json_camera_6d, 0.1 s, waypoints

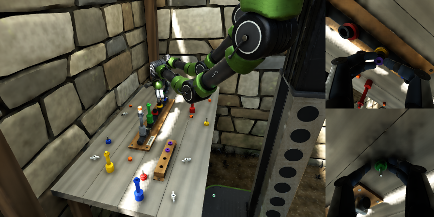R -4 -119 1541, 5 87 49, 78 -34 52, 39, tips 0 -29 145, 12 27 146, -12 27 147. L -21 -39 1278, 9 94 31, -22 -29 93, 12, tips 0 15 128, 12 -13 131, -12 -13 131. Base. Camera 1476, -5 -87 -50
{"right": {"position": [-0.004, -0.119, 1.541], "rotation": [-0.622, -0.359, 0.696, 0.781, -0.339, 0.524], "gripper": 0.039, "thumb": [0.000, -0.029, 0.145], "index": [0.012, 0.027, 0.146], "middle": [-0.012, 0.027, 0.147]}, "left": {"position": [-0.021, -0.039, 1.278], "rotation": [-0.971, 0.153, -0.184, -0.222, -0.289, 0.931], "gripper": 0.012, "thumb": [0.000, 0.015, 0.128], "index": [0.012, -0.013, 0.131], "middle": [-0.012, -0.013, 0.131]}, "base": [0.000, 0.000, 0.000]}

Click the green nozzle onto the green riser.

{"right": {"position": [-0.004, -0.119, 1.541], "rotation": [-0.623, -0.359, 0.695, 0.781, -0.338, 0.525], "gripper": 0.039, "thumb": [0.000, -0.029, 0.145], "index": [0.012, 0.027, 0.146], "middle": [-0.012, 0.028, 0.146]}, "left": {"position": [-0.020, -0.038, 1.278], "rotation": [-0.971, 0.153, -0.184, -0.222, -0.290, 0.931], "gripper": 0.008, "thumb": [0.000, 0.014, 0.128], "index": [0.012, -0.012, 0.131], "middle": [-0.012, -0.011, 0.130]}, "base": [0.000, 0.000, 0.000]}
